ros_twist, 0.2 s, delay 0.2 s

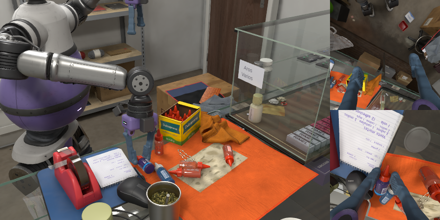R 580 -470 38, 1 -22 -97, 67 73 -16, 22. L 444 -24 272, 0 0 -100, 0 100 0, 100. Camera 806 -1128 564, -20 85 -48, 97 22 -1

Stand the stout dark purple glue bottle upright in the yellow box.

right_twist: {linear: {x: 0.000, y: 0.000, z: 0.000}, angular: {x: 0.00, y: 0.00, z: 0.00}}
right_gripper: {position: 0.021}
left_twist: {linear: {x: 0.000, y: 0.000, z: 0.000}, angular: {x: 0.00, y: 0.00, z: 0.00}}
left_gripper: {position: 0.100}
